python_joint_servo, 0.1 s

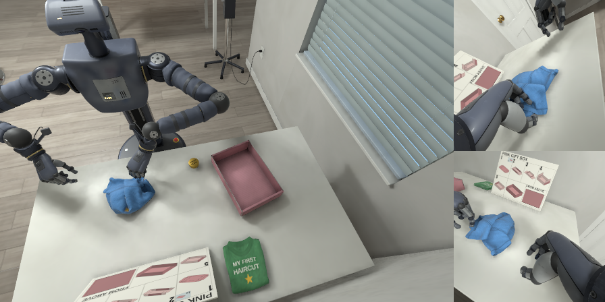R joints 52 78 -53 134 66 -53 62, 445 -204 869, -1 42 -91, 100 8 3, 15, tips 14 26 124, 15 68 125, 7 44 74, -10 40 66, -21 39 59. L joints 80 46 -86 122 59 -54 34, 474 47 830, 7 -7 -99, -65 76 -10, 13, tips 15 -28 124, 15 -67 126, 6 -44 74, -10 -40 66, -21 -39 59. Torso joints 554. Base. Camera 955 269 1677, -50 18 -85, 27 96 5
right.servo_j([0.902, 1.363, -0.921, 2.341, 1.160, -0.920, 1.082])
right.gripper.move(0.015)
right.move_thumb(0.014, 0.026, 0.124)
right.move_index(0.015, 0.068, 0.125)
right.move_middle(0.007, 0.044, 0.074)
right.move_ring(-0.010, 0.040, 0.066)
right.move_little(-0.021, 0.039, 0.059)
left.servo_j([1.393, 0.794, -1.505, 2.133, 1.035, -0.938, 0.595])
left.gripper.move(0.013)
left.move_thumb(0.015, -0.028, 0.124)
left.move_index(0.015, -0.067, 0.126)
left.move_middle(0.006, -0.044, 0.074)
left.move_ring(-0.010, -0.040, 0.066)
left.move_little(-0.021, -0.039, 0.059)
torso.move(0.554)
base.move(0.000, 0.000, 0.000)

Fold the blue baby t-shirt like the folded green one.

right.move_thumb(0.015, 0.025, 0.125)
right.move_index(0.015, 0.067, 0.125)
right.move_middle(0.007, 0.044, 0.075)
right.move_little(-0.021, 0.039, 0.060)
left.servo_j([1.426, 0.762, -1.531, 2.062, 1.198, -0.886, 0.372])
left.move_thumb(0.014, -0.028, 0.124)
left.move_middle(0.006, -0.044, 0.075)
left.move_ring(-0.010, -0.041, 0.066)
left.move_little(-0.021, -0.040, 0.059)
